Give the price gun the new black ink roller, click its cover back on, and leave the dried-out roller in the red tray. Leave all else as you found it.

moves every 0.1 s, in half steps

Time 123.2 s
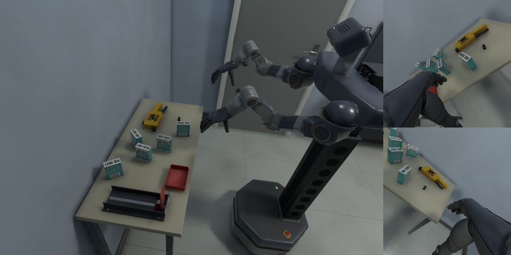C540 R552657539500600500401500511096t515488623i521606624m504606625r487607622l472604602e623650583 L534671451500600500599500489096t515512623i521394624m504394625r487393622l472396602e611669470

R501498498 L501498498
R501494498 L501494498
R503482497e500484500 L501484498e500484500
R503466497e500468500 L501468498e502468499
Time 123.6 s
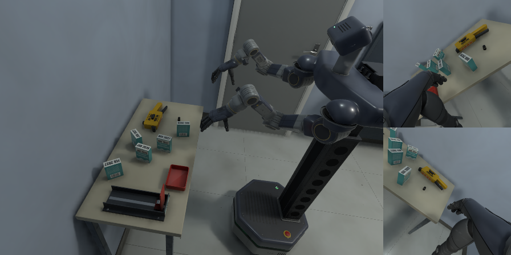C540 R552655539500600500401500511096t515488623i521606624m504606625r487607622l472604602e623648583 L534668451500600500599500489096t515512623i521394624m504394625r487393622l472396602e611668470

R503454497e500456500 L503454497e500456500
R503446497e496452499 L503446497e494452502
R501448498e496454499 L501448498e494452502
R499456498e498458499 L501456498e498458501
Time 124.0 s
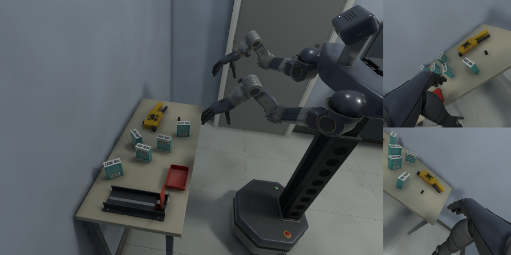C540 R552644539500600500401500511096t515488623i521606624m504606625r487607622l472604602e622638583 L534657451500600500599500489096t515512623i521394624m504394625r487393622l472396602e610658470

R501458498e500460500 L501460498e500460500
R503458497e500460500 L503460497e500460500
R503460497e500462500 L504460499e500460500
R502462499e500462500 L504460499e500462500
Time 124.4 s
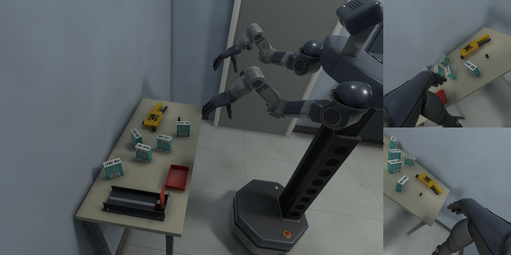C540 R552635539500600500401500511096t515488623i521606624m504606625r487607622l472604602e622629583 L534648451500600500599500489096t515512623i521394624m504394625r487393622l472396602e611649470

R502464499e502466499 L501466498e501466498
R501474498e504472499 L501476498e505472496
hold
hold
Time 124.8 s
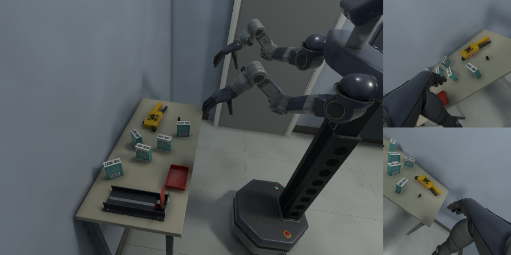C540 R552631539500600500401500511096t515488623i521606624m504606625r487607622l472604602e623623583 L534645451500600500599500489096t515512623i521394624m504394625r487393622l472396602e612643470

hold
hold
hold
B501500500
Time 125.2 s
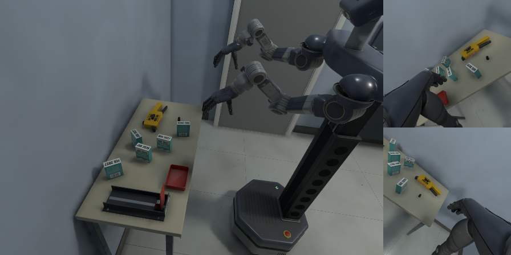C540 R551631539500600500401500511096t515488623i521606624m504606625r487607622l472604602e623623583 L534645451500600500599500489096t515512623i521394624m504394625r487393622l472396602e611643470

B506501501
B515502502
B525503504
B534504505
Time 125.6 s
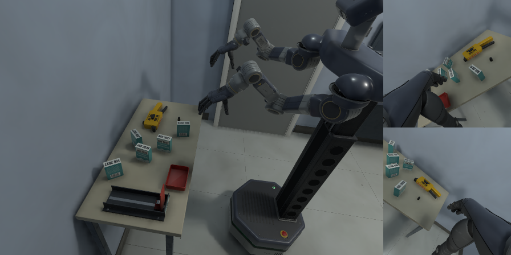C540 R544631538500600500401500510096t515488623i521606624m504606625r487607622l472604602e616623583 L527644450500600500599500490096t515512623i521394624m504394625r487393622l472396602e605643469

B542505506
B547506506
B550507507
B552507507
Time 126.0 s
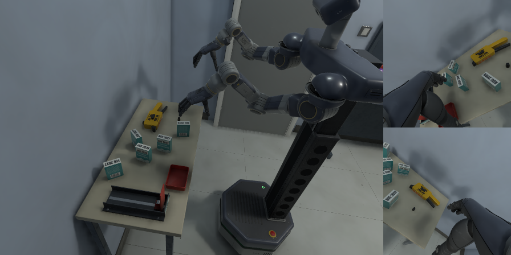C540 R520631535500600500400500508096t515488623i521606624m504606625r487607622l472604602e593623581 L505645446500600500600500492096t515512623i521394624m504394625r487393622l472396602e585643468

B553507508
B552506508
B549506507
B544505506
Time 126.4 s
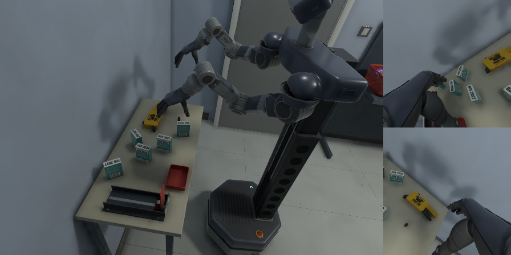C540 R496631532500600500400500506096t515488623i521606624m504606625r487607622l472604602e568623579 L483645442500600500600500494096t515512623i521394624m504394625r487393622l472396602e562643466

B537505505
B529504504
B521503503
B512501502
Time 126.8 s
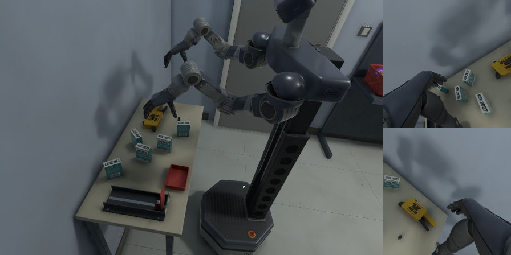C540 R483631529500600500400500505096t515488623i521606624m504606625r487607622l472604602e553623578 L471645440500600500600500495096t515512623i521394624m504394625r487393622l472396602e549643464

hold
L504498499
hold
hold
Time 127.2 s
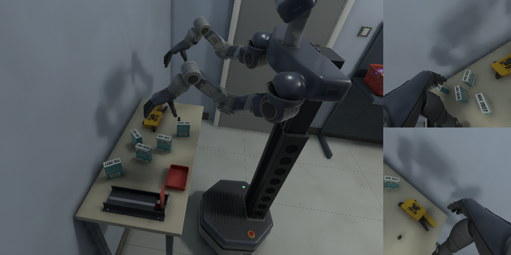C540 R484631530500600500400500505096t515488623i521606624m504606625r487607622l472604602e552623578 L472644440500600500600500495096t515512623i521394624m504394625r487393622l472396602e548643464

hold
hold
hold
hold
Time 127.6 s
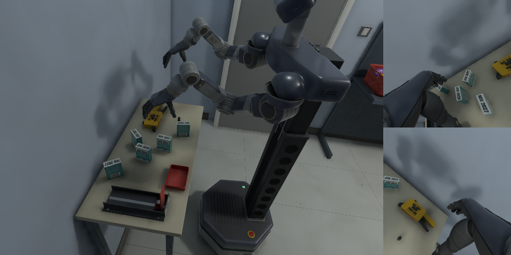C540 R483631529500600500400500505096t515488623i521606624m504606625r487607622l472604602e552623578 L471645440500600500600500495096t515512623i521394624m504394625r487393622l472396602e547643464

hold
R503498497 E499506
E497525
E495546
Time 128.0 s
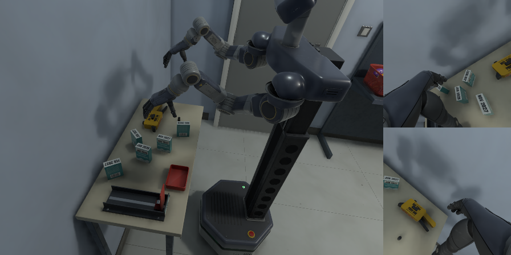C540 R483631530500600500400500505096t515488623i521606624m504606625r487607622l472604602e552623578 L471644440500600500600500495096t515512623i521394624m504394625r487393622l472396602e547643464

E494555
E495542
hold
hold
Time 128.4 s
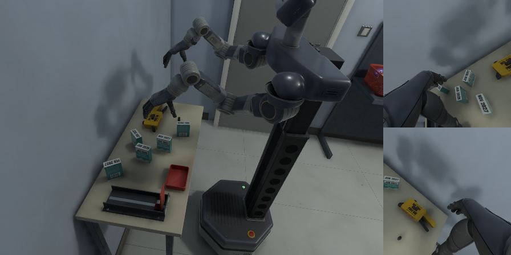C540 R483631530500600500400500505096t515488623i521606624m504606625r487607622l472604602e552623578 L471644440500600500600500495096t515512623i521394624m504394625r487393622l472396602e547643464

L501500498
hold
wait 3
Ri499500500m500495500r500499500
Ri497500500m500471496r500482501l500495503
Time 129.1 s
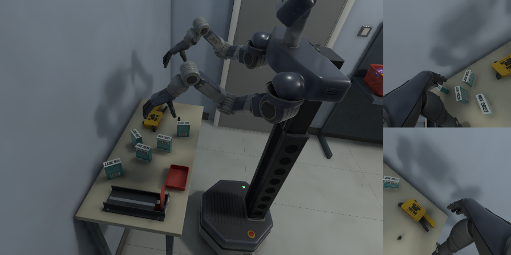C540 R483631530500600500400500505096t515488623i521606624m504605625r487606622l472604602e552623578 L471645440500600500600500495096t515512623i521394624m504394625r487393622l472396602e547643464

Ri495500500m501447477r501452490l503467506
Rm502448460r502438461l507440489
Ri497500500m502470456r502457450l507444460
Rr501484462l502472455
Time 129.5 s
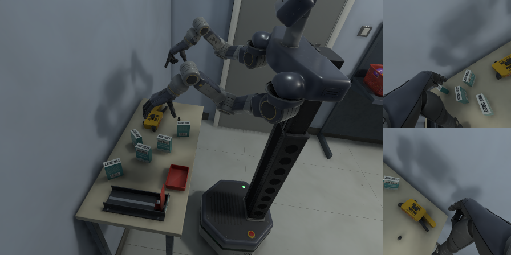C540 R483631530500600500400500505073t515488623i516604624m505548594r489546597l477554601e552623578 L471645440500600500600500495096t515512623i521394624m504394625r487393622l472396602e547643464

Rm500499489r501498481
Rm500499497l501500492
R501500498t500503501i500493502r500500495l501500496 L502500500t500497501i500503501m500503500r500503500l500502501
R491518498499494502500t500511501i500484501 L494512526t500489501i500511501m500512500r500512500l500509504
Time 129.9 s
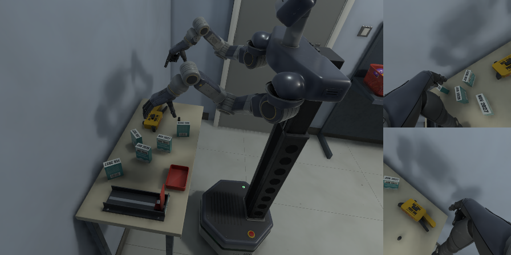C540 R483631530500600500400500505071t515488623i515604624m506544575r490540567l479539562e552623578 L471645440500600500600500495096t515511623i521395624m504394625r487394622l472396603e547643464

R479540499499486506500t500511501i500485501 L485526557500502500500t500488501i500511501m500512500r500512500
R469558501498482509500t500512500i500490499l500500499 L480536577500504500500t500488500i500512500m500512500r500512500
R463566501497478511500t500511500i500489500 L478540586500504500500t500489500i500511500m500512500r500512500l501507503
R461570499497478511500t500513500i500487500e529556485 L476542588500504500500t500488500i500511500m500512500r500512500l501514503e522506505
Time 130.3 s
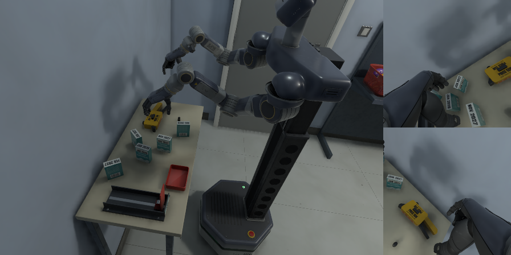C540 R476643530495600497400495492046t515503624i515585625m506543575r490540566l478539560e556635575 L467652456501600499600499493070t515496624i521411626m504410625r488410622l472406607e552646464

R463570499499478513500t500513500i500487500e527550483 L476542586500504502500t500487500i500511500m500512500r500512500l500515502e516500506
R463568499499478513500t500511500i500488500e524550482 L478540586502504501500t500489500i500511500m500511500r500510500l500512501
R463568501497478511500t500510500i500489500e519546479 L478540586502504501500t500489499i500506499m500503499r500505500l500504500
R463570501497478511500t500509500i500495500e515540478 L476540588500504502500t500501500i500502500m500502500r500502500l500503500
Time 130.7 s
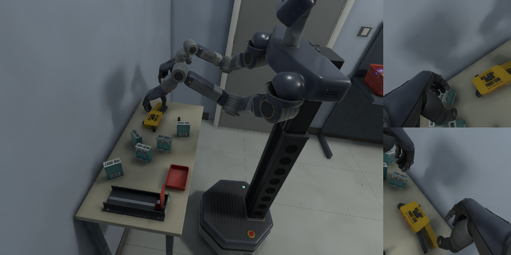C540 R467658530488599494404486475024t515518624i515569625m506543575r490540566l478539560e561645572 L461661475501600500600499490042t515481624i521424625m504424625r488423622l472422609e555646465

R463570501497478511500t500510500i500496500 L476540586500504502500t500496500i500504500m500502500r500502500
R465572500497476513500t500503499i500493499m500500499 L478540586t502477494i500515497m500509498l500501500
R471574499497476513500t502521494i504475492m500500497r500500498l501500498 L477540584502504501500t500495500i500503500m500501500
R481576498499478511500t500502500i500499500m500501500r500500501l501500500 L476546580t500506501i500496501m500499501
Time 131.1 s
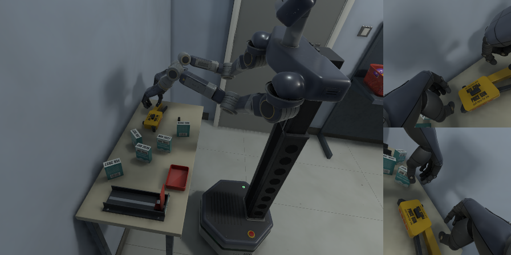C540 R459675530481597488411478459006t516529623i517557624m506543573r490540565l479539559e563653566 L455671495500600500599500487021t516467622i521434624m504429624r488425622l472423609e551643466

R487576499499478511500t501516496i501489496m500500499r500500499l500500499 L478554571500504502500
R496566499499480511500t499493503i497514504m500500502r500500501l500500501e506520482 L487560547500504502500i500496500
R500550500498484509500i498510502 L497558519
R502526500m500500501 L500538502502502500500
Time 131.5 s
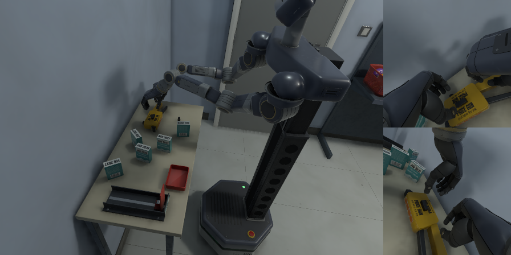C540 R457690531476596484420471447005t515532624i516561625m506544574r490540565l479539560e565657562 L452684507500600500599500485039t515480625i521426625m504426626r488425622l472423609e547642464

R503506497500498502500 L501512496
hold
hold
hold
R501498498
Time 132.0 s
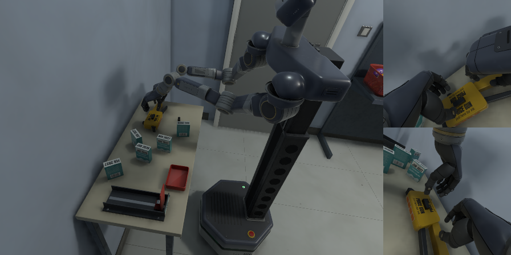C540 R457691531475596484421470447011t515529625i515565625m506544575r490540566l479539560e565658561 L452686506500600500599500484040t515480625i521426625m504426626r488425622l472423609e546642464

hold
R503496495 L503496495
hold
hold
hold
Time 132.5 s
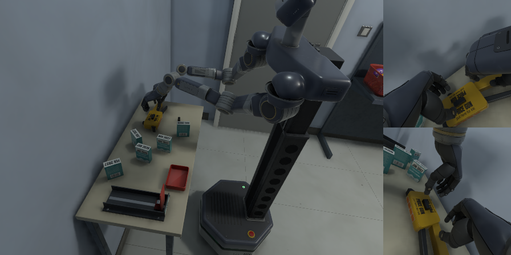C540 R457690530475596484421470447011t515529625i515565625m506544575r490540566l479539560e565658561 L452685506500600500599500484040t515480625i521426625m504426626r488425622l472423609e547643464

R502524500500498500500 L502524500500498502500t500496500i500503500m500504500r500504500l500504500
R500548502500496500500 L502550501t500494500i500505500m500506500r500505500l500505500
R500552500 L502558500498498500500m500506500r500505500l500505500
R502544500 L501550498t500495500i500505500m500506500r500505500l500505500
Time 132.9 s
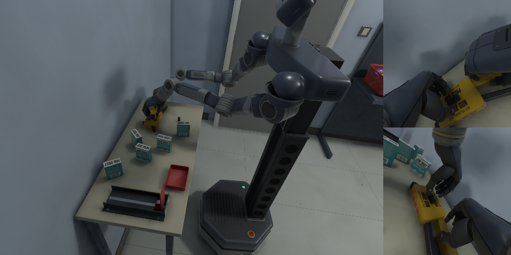C540 R456700531476596483422471445011t515529625i515565625m506544574r490540566l479539560e565660559 L452695507500600499599500486029t516475625i521430625m504432626r488430622l472428609e546645462

R503530497 L503534497t500496500i500504500m500506500r500505500l500505500
R503520497 L503520497t499496500i500504500m500506500r500505500l500505500
R504518499 Lt499495500i500505500m500506500r500505500l500505500
R502524500 Lm500506500r500505500l500505500
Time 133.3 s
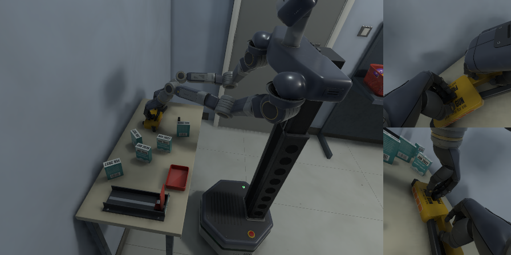C540 R457702531474595482422469446012t515529625i515566625m506544574r490540566l479539560e565662557 L453699507499600499599501486018t515470625i521436625m504438626r488437622l472435609e545646461

R500526498 L500504498t500495500i500505500m500501499r500505500l500505500
Ri500499501 Lt500495500i500505500r500505500l500505500
R501526498 Lt500495500i500505500r500505500l500505500
Lt500494500i500500499r500505500l501505500
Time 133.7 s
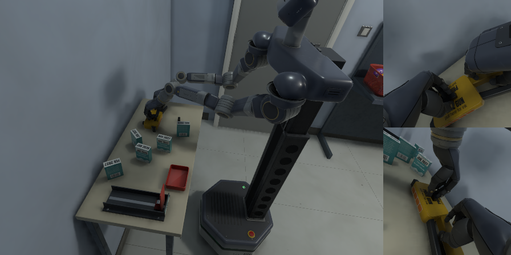C540 R457702531473595482422468446011t515528625i515565625m506544574r490540566l479539560e565662556 L452699506499600500599501486012t515466625i521439626m504438626r488443622l472441609e545646460

Lt500493499i500500499r500505500l501505500
Lt500493499r500505500l500505500
Lt500496499r500498500l500499500
Lt503475490i499514496m500508497l500496500
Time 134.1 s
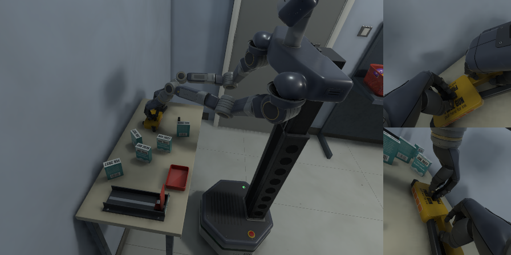C540 R457702531473595482422467446011t515528625i515566625m506543574r490540566l479539560e565662556 L453699506499600499599500486011t515463625i521437625m504437626r488446622l472445609e545646461

Lt507456474i499525490m501514494
Lt510446458i498533483m501519491
R501530498 L498502500
R501538498e494498501 L500492502m500519491r500501500l500501500e508496508
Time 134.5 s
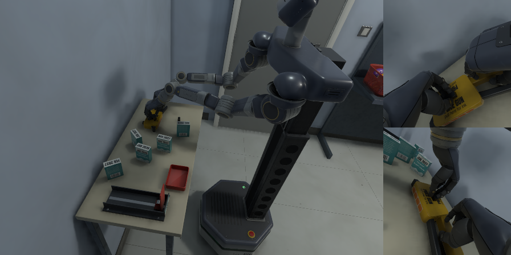C540 R457702531473594481422467446011t515528625i515565625m506543574r490540566l479539560e565662556 L453699507499600499599501486007t515460624i523438626m505437625r488444622l472441609e545646460

R501546498 L500480498t510448459i496533482
R501546496 L497472497t510449460i497535481m500520490
L500468498
Ri500499501 L498482499
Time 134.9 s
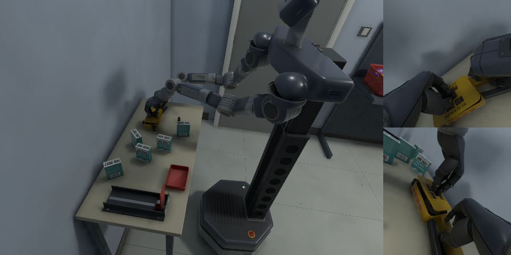C540 R457703531471594481423466447012t515528625i515566625m506543574r490540566l479539560e566662557 L454693506499600500599501486006t517459624i520437626m504437626r488445622l472442609e546645462

L494492501
Lt507450461m501520490
Ri500499501
Lt503452463i500538480
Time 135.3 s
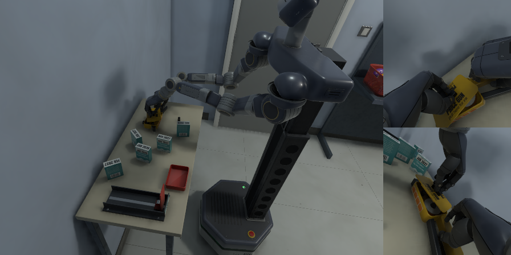C540 R457702531471594481423466447011t515528625i515566626m506543574r490540566l479539560e566662557 L454692506499600499599501486004t521457623i519436626m503440625r488445622l472442609e547644463

hold
Ri500498500 Lt501452463i500539479m502517491
hold
L494504499
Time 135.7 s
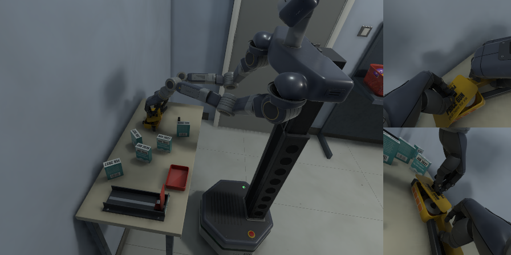C540 R457703531471594481423466447011t515528625i515565625m506543574r490540566l479539560e566663557 L454692506499600499599501486004t521457623i519436626m502440625r488445622l472442609e546644463

L492506500t500452463
L490508500
L490506500
Lt499452464
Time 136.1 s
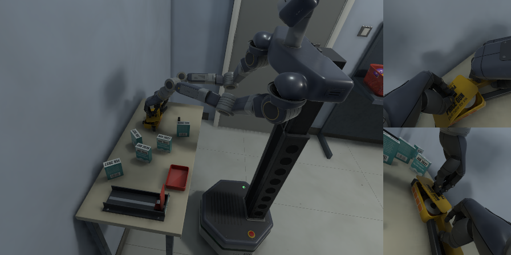C540 R457703531471594481423466447011t515528625i515565625m506543574r490540566l479539560e566663557 L453693507499600499599501486005t520458623i519436626m502440625r488445622l472442609e545644462

hold
hold
R501524496t500495500i500504501 L494472491t498454467i500535482
R501500496i500505501 L493438481t495459473i500531485m503515492
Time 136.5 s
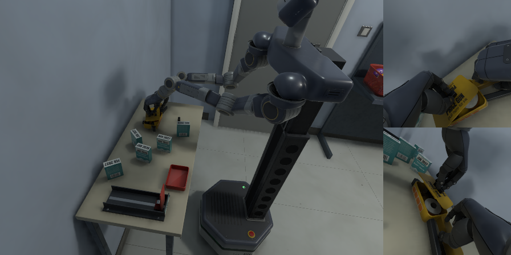C540 R457702531473595482422467446014t515526625i515567626m506544574r490540566l479539560e566662557 L452688505499600499599501486005t519458623i519436626m502440625r488445622l472442609e546644463

R499468496507500488500i500505500 L491418465t492465480i500528488m503513494
R497436488509500487500 L495414446t489472485i500523491m503511495
R498428459511498487500i500501500e463454532 L494430419t492479490i499518493m502511495e503494505
R496442425513496485500e444452522 L494456401t500484494i498510496m501510496
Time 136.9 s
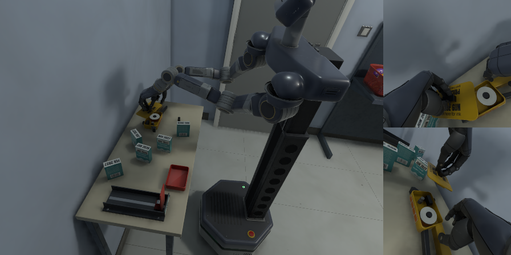C540 R456693528481597486420477444019t515524625i515571626m506544574r490540566l479539560e561656562 L450674495499600500599501486007t506461623i521442624m505435627r487442623l472442609e548642465

R490468401512498483500i500499500e429460503 L489482389t506487496i500505498m500509496
R485492390512498483500e421468482 L484496386t508488497i500503499m500508497
R485504388513498485500e420474468 L482502387t507488497i500503499
R487510398511498485500e424476461 L485500388t505489497m500509497
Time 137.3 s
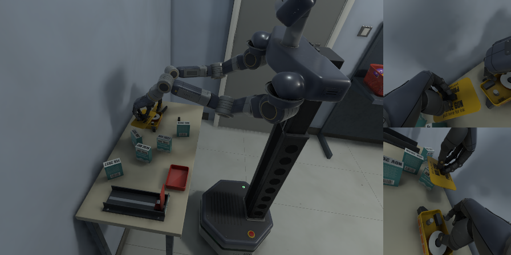C540 R453690503496600497420495440019t515523625i515570626m506543574r490540566l479539560e545649560 L446672468500600500599500486009t511462625i522440625m505436626r488444622l472442609e546646461

R494520435508500490500e449486469 L489500387t503490497m500508497
R500526473505500495500 L489498387
R501516496 L489500389m500506498
L487500390t502490497
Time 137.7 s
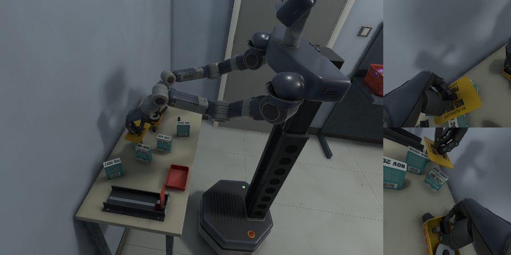C540 R452694497500600500420500440019t515523625i515570626m506543574r490540566l479539560e538647555 L443672443500600500599500486010t512463625i522439625m505437626r488444622l472442609e540648455

R502500500500500500500 L485500388502500500500
L487500388e454490464
L487500388t503490497e454488462
L487500388e452488454
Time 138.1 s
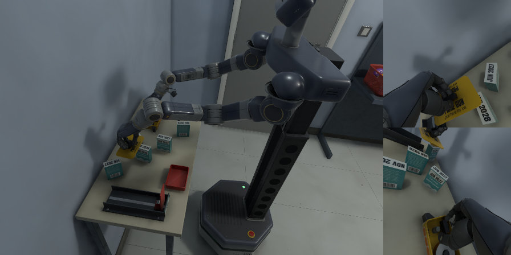C540 R452694497500600500420500440019t515523625i515570626m506543574r490540566l479539560e538647555 L439672419500600500599500486010t513463625i522439625m504438626r488444622l472442609e530647447

L487500388m500505498e450488448
L487500390e451484444
L487500390e452482440
L487500390e455480433
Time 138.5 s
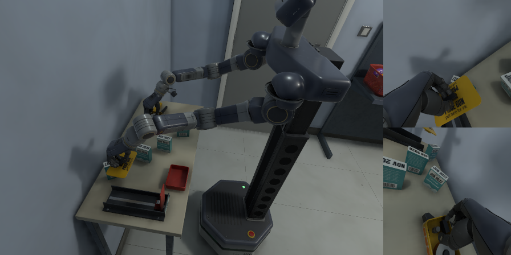C540 R452694497500600500420500440019t515523625i515570626m506543574r490540566l479539560e538647555 L436672395500600501599500486010t514463625i522439625m504438626r488444622l472442609e520644435

L487500388e458478428
L487498388e460474423
L487498390e465472418
L487498390e470470413
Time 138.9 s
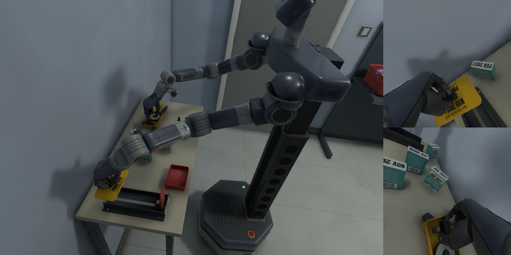C540 R452694497500600500420500440019t515523625i515570626m506543574r490540566l479539560e538647555 L433672370500600501599500485010t514463625i522439625m504438626r488444622l472442609e511638418

L487498390t503490497e475466405
L488498394e482464401
L491498405e490464408
L493498423
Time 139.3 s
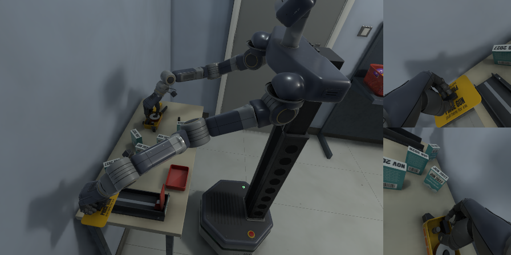C540 R452694497500600500420500440019t515523625i515570626m506543574r490540566l479539560e538647555 L430673348500600501599500485010t515464625i522439625m504438625r488444622l472442609e508631398

L498498457
L501498487
hold
hold
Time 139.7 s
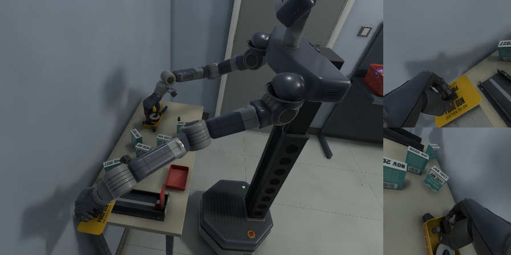C540 R452694497500600500420500440019t515523625i515570626m506543574r490540566l479539560e538647555 L429672345500600500599500486010t515464625i522439625m504439625r488444622l472442609e508628392

hold
hold
R504500501 L507496502
R505500503 L509494504
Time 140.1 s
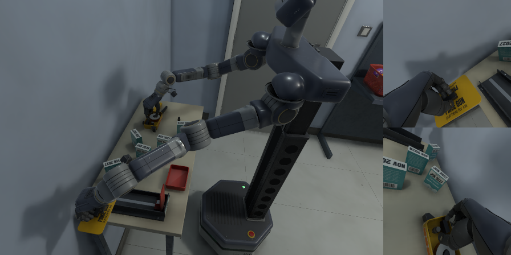C540 R452694497500600500420500440019t515523625i515570626m506543574r490540566l479539560e538647555 L430672345500600500599500486010t515464625i522439625m504439625r488444622l472442609e508629393

hold
L505498503
L504498501t503489497
hold
